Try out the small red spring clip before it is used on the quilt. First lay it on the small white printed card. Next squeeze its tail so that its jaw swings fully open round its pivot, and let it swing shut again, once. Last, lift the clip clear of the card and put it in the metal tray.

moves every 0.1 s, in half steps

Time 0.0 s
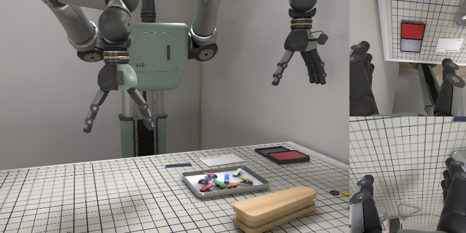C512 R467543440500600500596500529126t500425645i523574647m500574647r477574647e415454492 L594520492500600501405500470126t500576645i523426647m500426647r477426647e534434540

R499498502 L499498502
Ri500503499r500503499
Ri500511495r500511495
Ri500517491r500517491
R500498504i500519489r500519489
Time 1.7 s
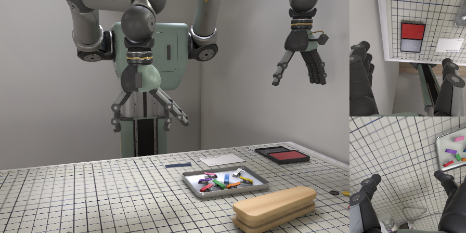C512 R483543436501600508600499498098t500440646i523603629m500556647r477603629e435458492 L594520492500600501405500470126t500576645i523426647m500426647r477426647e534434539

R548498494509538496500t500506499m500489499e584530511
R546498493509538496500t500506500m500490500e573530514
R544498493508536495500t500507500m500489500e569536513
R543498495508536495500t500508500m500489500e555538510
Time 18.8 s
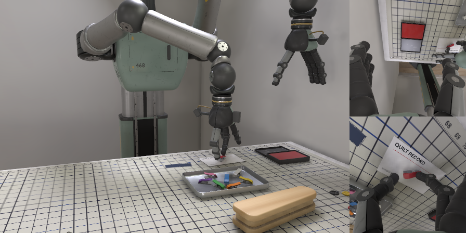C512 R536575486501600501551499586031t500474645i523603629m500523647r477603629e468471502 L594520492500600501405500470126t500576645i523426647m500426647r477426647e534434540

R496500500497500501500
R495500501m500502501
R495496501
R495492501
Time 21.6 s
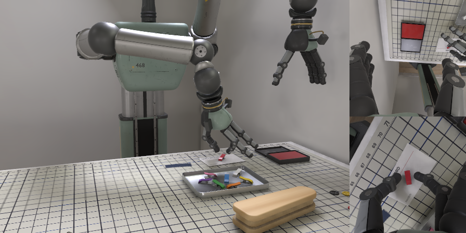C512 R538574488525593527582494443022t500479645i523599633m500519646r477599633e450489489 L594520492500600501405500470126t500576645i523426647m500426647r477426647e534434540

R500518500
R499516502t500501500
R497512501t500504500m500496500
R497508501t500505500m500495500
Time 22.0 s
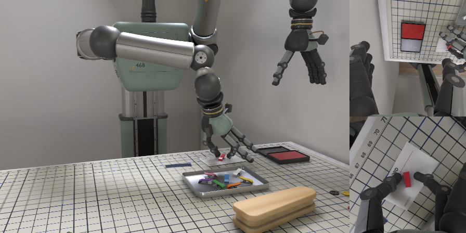C512 R538577488526593528582494444019t500481645i523599633m500518647r477599633e450491489 L594520492500600501405500470126t500576645i523426647m500426647r477426647e534434540

Rt500505500
Rt500505500m500495500
Rt500505500m500495500
Rt500505500m500495500
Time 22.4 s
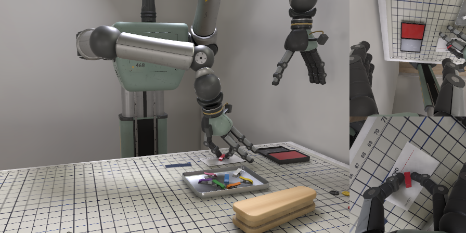C512 R538577488526593528582494444009t500485645i523599633m500513647r477599633e450492490 L594520492500600501405500470126t500576645i523426647m500426647r477426647e534434540

Rt500505500m500495500
Rt500502499i500504497m500495498r500504497
Rt500505497i500501499m500490495r500501499
Rt500508496i500497502m500486493r500497502
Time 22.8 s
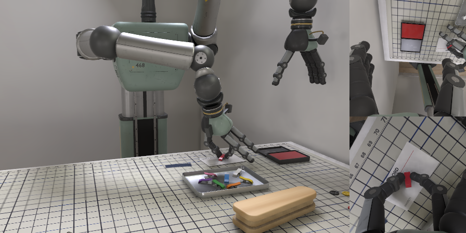C512 R538577488526593528582494444007t500486645i523600632m500511646r477600632e450492490 L594520492500600501405500470126t500576645i523426647m500426647r477426647e534434539

Ri500493505m500488494r500493505
R497492501i500494505m500489496r500494505
R497478501t500507497i500493505m500490496r500493505
R494458494498502499500t500506498i500493504m500493497r500493504
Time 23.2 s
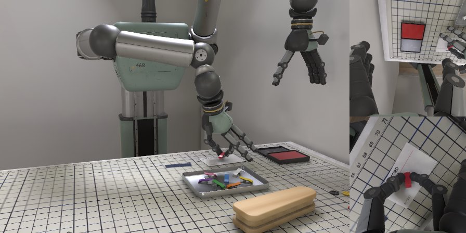C512 R538574488526593528582494444007t500486645i523592638m500511646r477592638e450491489 L594520492500600501405500470126t500576645i523426647m500426647r477426647e534434540

R490444482t500503499i500496503m500496498r500496503
R484450460500510500500i500497502r500497502
R476468435502520501500i500499501r500499501
R470486417501524498500i500502498r500502498e484492495
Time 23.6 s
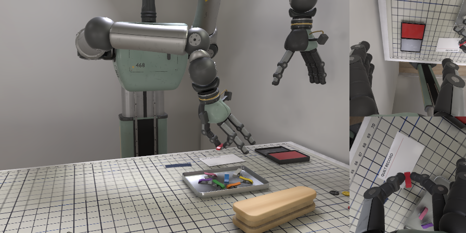C512 R535566476528593525576494435008t500486645i523588640m500512646r477588640e447486489 L594520492500600501405500470126t500576645i523426647m500426647r477426647e534434540

R469492412501522498500e492490498
R469494412500520500500i500502498r500502498
R470496417498518499500
R472498418498518499500
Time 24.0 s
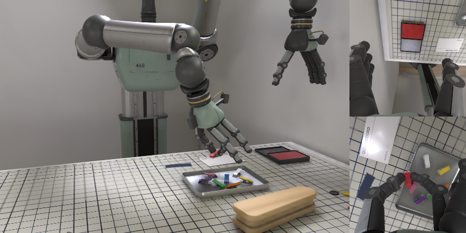C512 R528565456532592520566494425008t500486645i523590638m500512646r477590638e446484488 L594520492500600501405500470126t500576645i523426647m500426647r477426647e534434540

R473498416500518500500
R471500415500522500500
R472504418498526499500
R473510428497530501500
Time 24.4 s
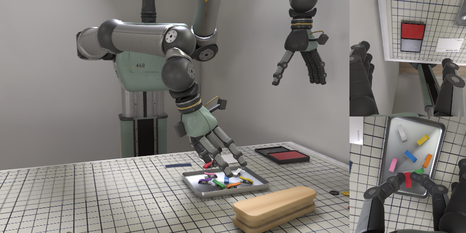C512 R522567437535592515551494414008t500486645i523590638m500512646r477590638e456487492 L594520492500600501405500470126t500576645i523426647m500426647r477426647e534434540

R478516443497534501500
R484522465498526499500
R489528484498514499500
R493520496
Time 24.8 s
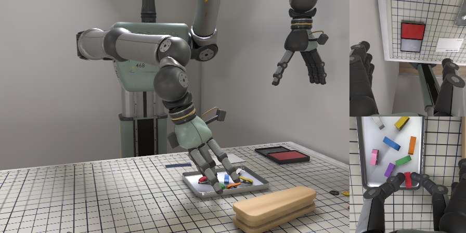C512 R520572429537592509537494407008t500486645i523590638m500512646r477590638e460493494 L594520492500600501405500470126t500576645i523426647m500426647r477426647e534434540

R496508502
hold
hold
R496498507
hold
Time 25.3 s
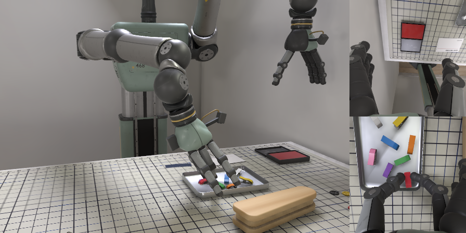C512 R520573429537593509537494407008t500486645i523590638m500512646r477590638e460494494 L594520492500600501405500470126t500576645i523426647m500426647r477426647e534434540

R496500507
R496502507
R496506507
R496510507500498500500
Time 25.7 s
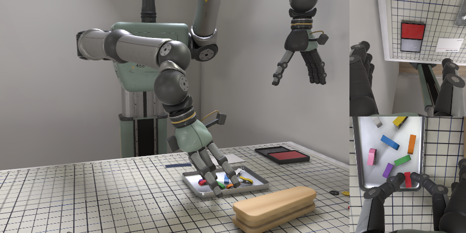C512 R520574429537593509537494407008t500486645i523590638m500512646r477590638e460494494 L594520492500600501405500470126t500576645i523426647m500426647r477426647e534434540

R497512510
R497512510
R497510505
R495508504
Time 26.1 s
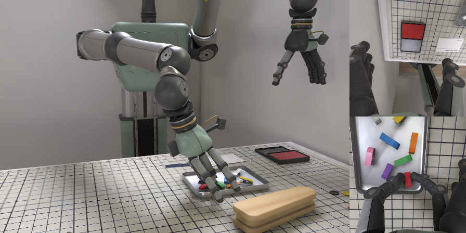C512 R520577430537593509538494408008t500486645i523590638m500512646r477590638e460496494 L594520492500600501405500470126t500576645i523426647m500426647r477426647e534434540

R494504506
R494500506
hold
hold
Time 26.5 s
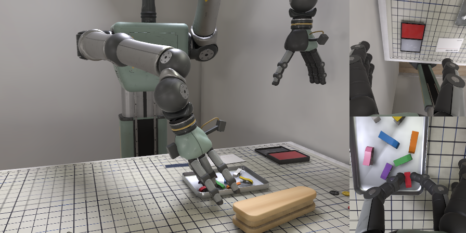C512 R520577430537593509538494408008t500486645i523590638m500512646r477590638e460497494 L594520492500600501405500470126t500576645i523426647m500426647r477426647e534434540

hold
hold
R495496509
R494496510
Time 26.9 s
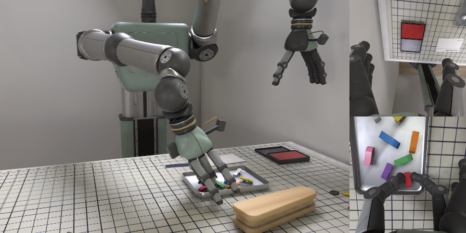C512 R520577430537593509538494408008t500486645i523590638m500512646r477590638e460496494 L594520492500600501405500470126t500576645i523426647m500426647r477426647e534434540

hold
hold
R496498507m500496499
Rt500501500m500498500
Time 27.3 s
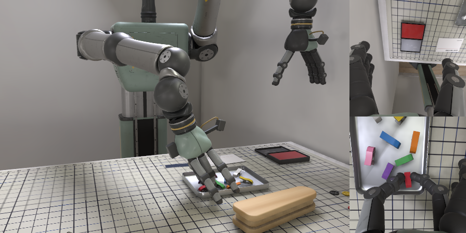C512 R520577430537593509538494408008t500486645i523590638m500512646r477590638e460496494 L594520492500600501405500470126t500576645i523426647m500426647r477426647e534434540

Rt500499500m500501500
hold
Rt500499500
Rt500499500m500501500
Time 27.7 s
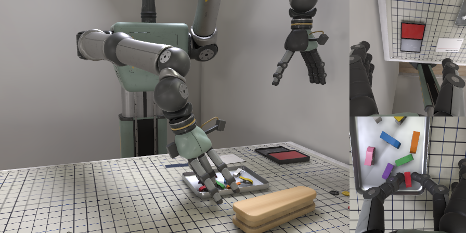C512 R520577430537593509538494408011t500485645i523590638m500513647r477590638e460496494 L594520492500600501405500470126t500576645i523426647m500426647r477426647e534434540

Rt500497500m500503500
Rt500496500m500504500
Ri500503498r500503498
Ri500508495r500508495
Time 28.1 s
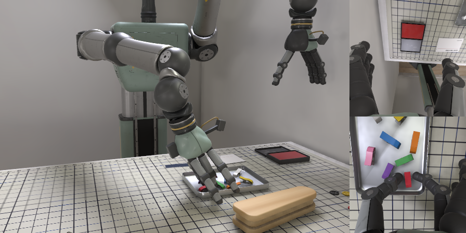C512 R520577430537593509538494408017t500482645i523592637m500517647r477592637e460496494 L594520492500600501405500470126t500576645i523426647m500426647r477426647e534434540

R496496507i500509494r500509494
R496490507t500499500i500508494m500501500r500508494
R496480507i500504496r500504496
R493466508i500503497r500503497
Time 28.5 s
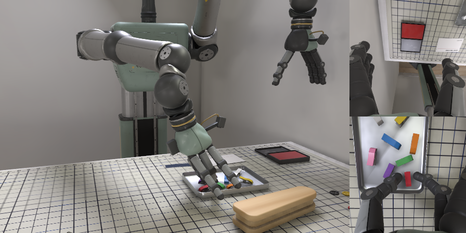C512 R520575430537593509538494408019t500481645i523600632m500518647r477600632e459495494 L594520492500600501405500470126t500576645i523426647m500426647r477426647e534434540

R491454511500502500500t500499500i500503497m500501500r500503497
R485446517t500495500m500505500e459462483
R480444525t500492500m500508500e434458470
R473446533t500489500m500511500e417464471
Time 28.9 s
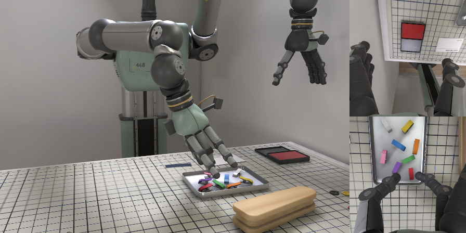C512 R518563433537593508537493407029t500476645i523600632m500523647r477600632e450487489 L594520492500600501405500470126t500576645i523426647m500426647r477426647e534434540

R468454542t500488500i500504496m500511500r500504496e419474475
R468460546t500487500m500512500e424480483 Le507508500
R467462548t500489500m500510500e429474490
R467472548502498501500e440484495
